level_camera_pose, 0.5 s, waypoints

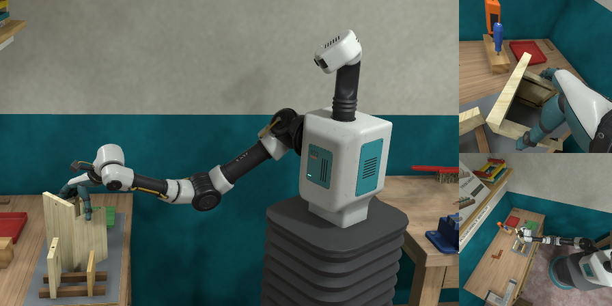R -438 776 1466, -18 97 -19, -74 -1 67, 96, tips 16 -27 115, 22 119 116, 4 120 117, -12 121 113, -28 115 94. Base. Camera 954, 2 36 93, 100 -4 0
R391694617482597481426499567096t500500500i500500500m500500500r500500500l500500500 B500500500

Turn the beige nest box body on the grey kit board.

R390694617477597489455499589096t500503502i498496502m500498501r499493503l500498502 B500500501
